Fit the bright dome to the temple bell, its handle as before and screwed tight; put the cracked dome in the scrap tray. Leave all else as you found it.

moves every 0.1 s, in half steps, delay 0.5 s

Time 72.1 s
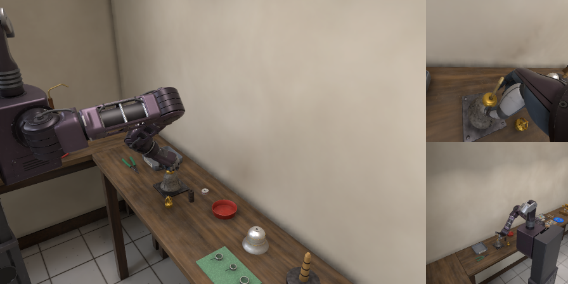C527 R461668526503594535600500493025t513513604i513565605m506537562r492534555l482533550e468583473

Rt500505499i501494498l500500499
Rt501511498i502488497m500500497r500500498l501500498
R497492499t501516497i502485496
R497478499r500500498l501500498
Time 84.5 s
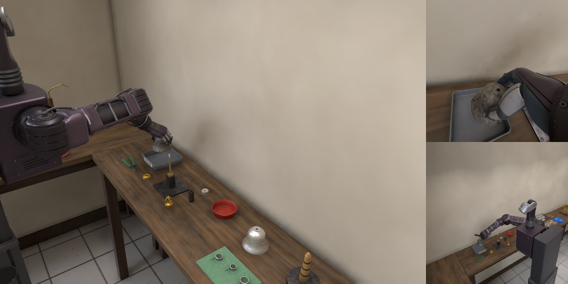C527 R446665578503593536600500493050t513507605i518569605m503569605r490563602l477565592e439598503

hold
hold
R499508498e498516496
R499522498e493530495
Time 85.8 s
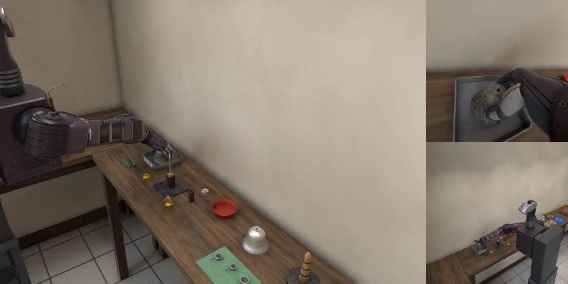C527 R446681579503593537600500492049t513507605i518569605m503570605r489563602l477565592e432616502

R497502499
R497504499
R499496498
hold
R500498500
hold
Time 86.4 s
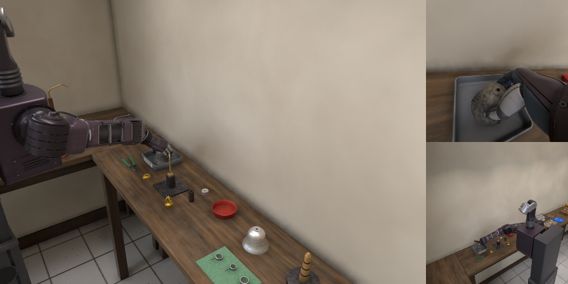C527 R446681579503593537600499492050t513507605i518569605m503570605r489563602l477565592e432617502

Rt500530494i499482497r501497500
hold
Rt500516499i500491500m500494499r500499500
Rt501500500i501500500m500500501r499500500
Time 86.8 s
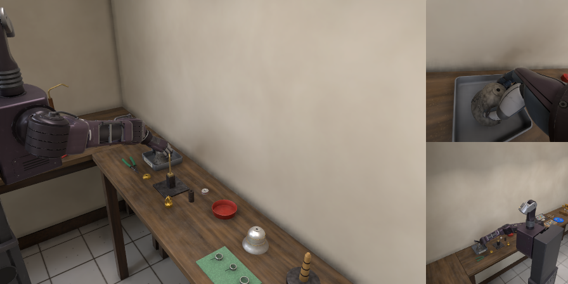C527 R446681579503593537600500492050t513507605i518569605m503570605r489563602l477565592e432617502

Rt501498500i501502500m500502500r500502500l500502500
Rt500497500i500504500m500504500r500505500l500505500
R499500498t500491499i500510500m500510499r500515500l500513499
Ri500510500m500510500r500516500l500513498
Rt500495500i500506500m500506500
Rl500504498
R498492496t500499501i500502500m500502500r500504500l500504498
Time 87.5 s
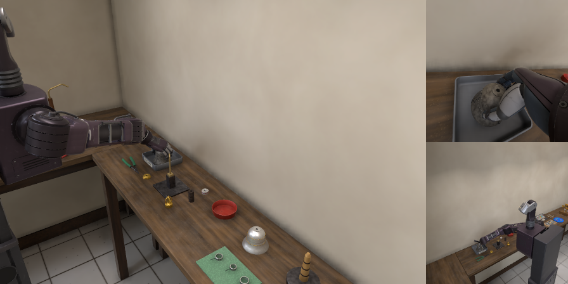C527 R446681579503593537600500492053t513505605i518570605m503571606r489564602l477565592e432617502

R498478492t500499500
R496458484
R496436475
R504424464e561430483
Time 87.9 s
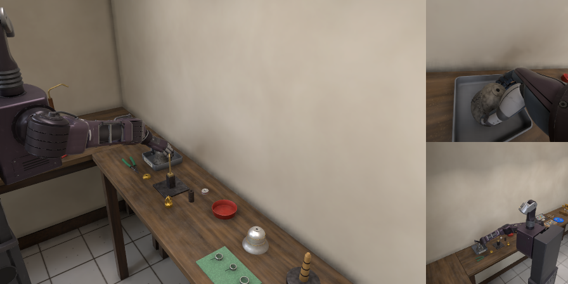C527 R446681579503593537600500492072t513497604i518581606m503581606r489580602l476579590e432617502

R513426455500504500500e555404486
R532440444498510501500e550402479
R554458433498516501500e549418469
R566478427498520501500
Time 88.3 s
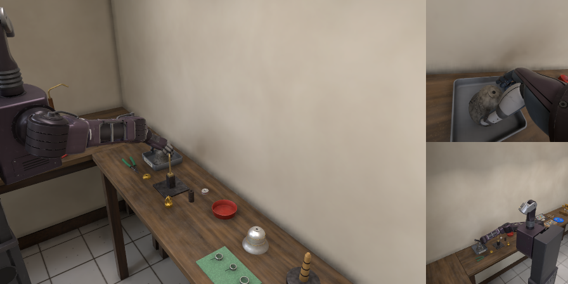C527 R446677577503593537600500492074t513496605i518583606m503582606r489584603l477581589e436614501

R573492423498522501500
R572498420498522501500
R563502415500520500500
R557502413500520500500e524442463
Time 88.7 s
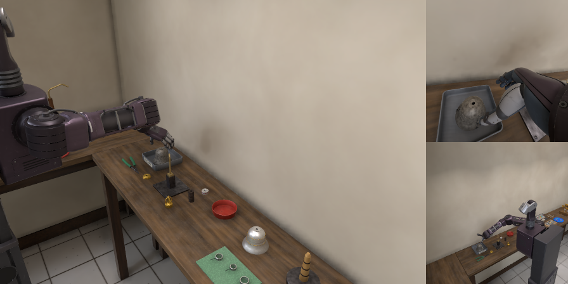C527 R449662568504593537599500489075t513496604i518583606m503583606r489584603l477581589e448597497

R554502411499520498500e515430468
R551500410499520498500e522454455
R551502410498520501500
R553502409498520501500
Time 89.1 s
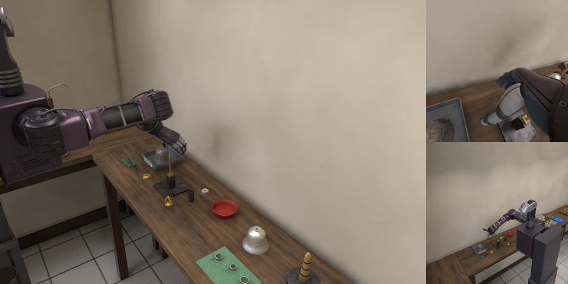C527 R465659552509593536597500474075t513496604i518583606m503583606r489584603l477581589e460590486

R553504409497520499500
R551502410499518498500
R549502411500518500500
R551502410500520500500e519496430
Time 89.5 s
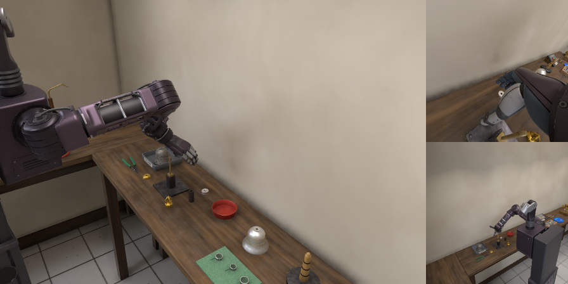C527 R477660532515593534592500460075t513496604i518583606m503583606r489584603l477581589e466579476

R552502411500520500500e515502428
R552502411499520498500e513506420
R551502410497520499500e509506420
R551502410498518501500e504504427
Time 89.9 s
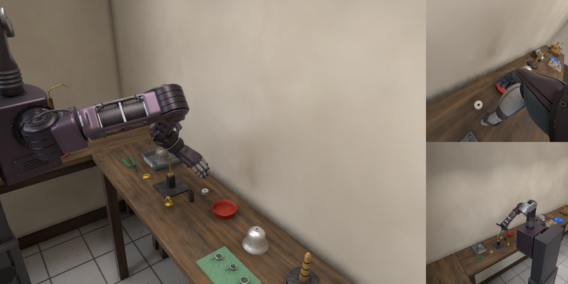C527 R489661512519593531585500447075t513496604i518583606m503583606r489584603l477581589e472578461

R551502410500518500500
R551502410499520498500e497518423
R551502410499520498500e494530420
R552502411500520500500e488532419
